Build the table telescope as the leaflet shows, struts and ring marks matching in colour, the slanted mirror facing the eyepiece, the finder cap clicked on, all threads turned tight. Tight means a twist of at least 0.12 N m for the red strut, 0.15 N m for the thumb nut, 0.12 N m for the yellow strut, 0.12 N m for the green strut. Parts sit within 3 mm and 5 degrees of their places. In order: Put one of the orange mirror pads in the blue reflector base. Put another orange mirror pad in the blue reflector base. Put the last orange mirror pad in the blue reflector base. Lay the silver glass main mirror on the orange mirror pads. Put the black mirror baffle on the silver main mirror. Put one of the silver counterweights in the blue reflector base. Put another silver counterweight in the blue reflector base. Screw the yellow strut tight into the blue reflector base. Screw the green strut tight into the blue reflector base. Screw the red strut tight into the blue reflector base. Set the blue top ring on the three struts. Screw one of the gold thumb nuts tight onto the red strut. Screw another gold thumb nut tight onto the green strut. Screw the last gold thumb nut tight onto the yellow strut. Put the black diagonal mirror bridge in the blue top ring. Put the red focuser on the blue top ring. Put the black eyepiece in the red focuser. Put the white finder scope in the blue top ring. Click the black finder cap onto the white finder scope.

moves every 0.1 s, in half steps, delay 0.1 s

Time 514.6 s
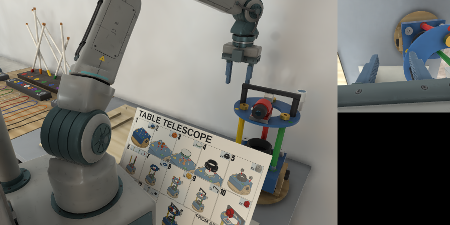C527 R555579452501600501585500448054e479499415

R396530536e438482498
R397532535e440486498
R397534535
R399534534
R399532534
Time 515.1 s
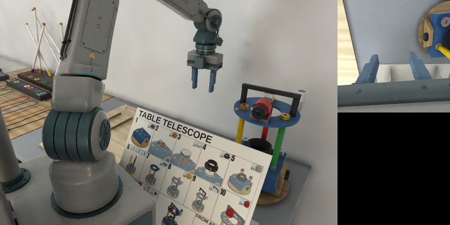C527 R527588462501600501585500448054e463494414

R398534533
R396534532
R399534531
R399534531e452506507
R397536530
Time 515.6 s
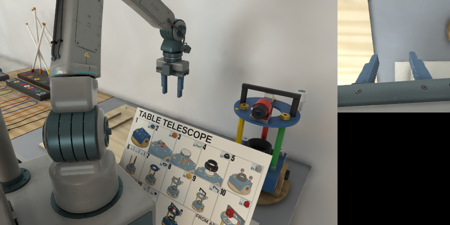C527 R500597470500600501585500448054e452492413

R397538530
R399538529
R398536528
R398536528500500500500
R397538526
